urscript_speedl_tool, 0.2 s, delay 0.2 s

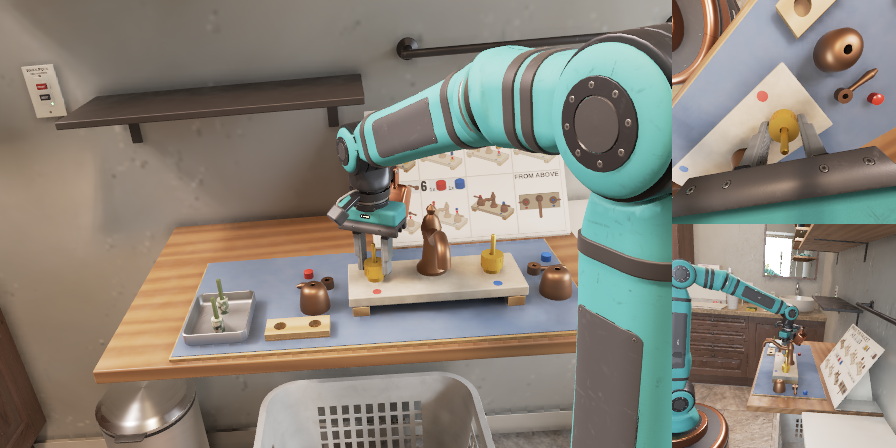R 24 524 901, 0 100 0, -88 0 48, 37. Camera 1364, -4 44 90, 100 9 0

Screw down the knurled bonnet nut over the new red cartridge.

speedl(in_tool([0.000, 0.000, 0.000, 0.00, 0.00, 0.00]), a=5)
rq_move(254)
